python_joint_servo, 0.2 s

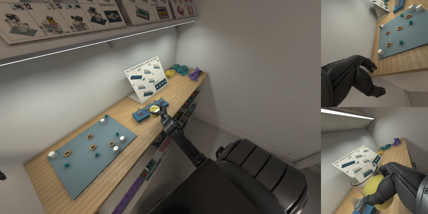R joints -7 17 1 113 -20 -34 118, 551 -300 989, 89 38 -26, 40 -92 0, 62, tips 12 4 104, 17 78 106, 3 79 105, -11 79 102, -23 76 91. L joints 42 53 -29 60 87 -69 -54, 572 449 961, 0 0 -100, -77 64 0, 50, tips 13 -8 105, 20 -71 105, 5 -71 105, -8 -34 56, -18 -33 50. Torso joints 809. Base. Head -35 44. Camera 121 -46 1484, 59 -42 -69, -57 -82 0
right.servo_j([-0.119, 0.296, 0.019, 1.967, -0.348, -0.590, 2.060])
right.gripper.move(0.062)
right.move_thumb(0.012, 0.004, 0.104)
right.move_index(0.017, 0.078, 0.106)
right.move_middle(0.003, 0.079, 0.105)
right.move_ring(-0.011, 0.079, 0.102)
right.move_little(-0.023, 0.076, 0.091)
left.servo_j([0.737, 0.933, -0.498, 1.039, 1.521, -1.198, -0.951])
left.gripper.move(0.050)
left.move_thumb(0.013, -0.008, 0.105)
left.move_index(0.020, -0.071, 0.105)
left.move_middle(0.005, -0.071, 0.105)
left.move_ring(-0.008, -0.034, 0.056)
left.move_little(-0.018, -0.033, 0.050)
torso.move(0.809)
base.move(0.000, 0.000, 0.000)
head.move(-0.611, 0.761)

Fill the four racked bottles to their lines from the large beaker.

right.servo_j([-0.104, 0.288, 0.013, 1.950, -0.356, -0.587, 2.058])
right.gripper.move(0.047)
right.move_thumb(0.014, 0.042, 0.097)
right.move_index(0.017, 0.060, 0.106)
right.move_middle(0.003, 0.065, 0.104)
right.move_ring(-0.010, 0.072, 0.102)
right.move_little(-0.023, 0.074, 0.092)
left.gripper.move(0.051)
left.move_little(-0.018, -0.033, 0.049)
head.move(-0.609, 0.761)
